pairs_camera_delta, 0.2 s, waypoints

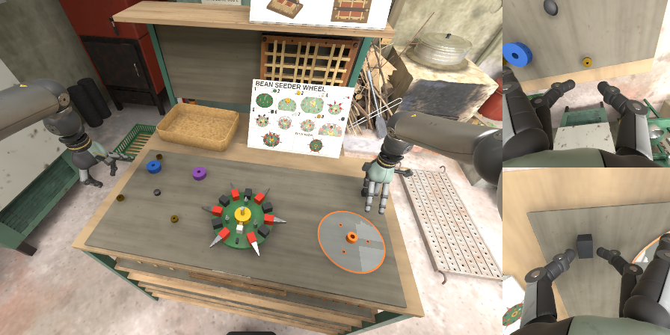R 438 81 841, -1 67 74, -17 73 -66, 33, tips 0 -26 145, 23 102 130, 0 24 147, -23 102 129. L -494 34 758, -1 66 75, -44 67 -60, 35, tips 0 27 145, 23 -103 129, 0 -25 147, -23 -99 133. Base. Head 0 48. Camera 730, 0 -67 -75

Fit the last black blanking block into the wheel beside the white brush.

R: position x=-1 y=+4 z=+5 rotation rx=+0.1 ry=+0.4 rz=+0.3 grip=-11 thumb thumb_x=+0 thumb_y=+6 thumb_z=+0 index index_x=+0 index_y=+0 index_z=+0 middle middle_x=+0 middle_y=-4 middle_z=+0 ring ring_x=+0 ring_y=-1 ring_z=+1 | L: position x=-1 y=+1 z=+1 rotation rx=-0.4 ry=+0.1 rz=+0.4 grip=+1 thumb thumb_x=+0 thumb_y=+0 thumb_z=+0 index index_x=+0 index_y=+0 index_z=+0 middle middle_x=+0 middle_y=+0 middle_z=+0 ring ring_x=+0 ring_y=-4 ring_z=-4 | base forward=+0 left=+0 turn_left=+0.0
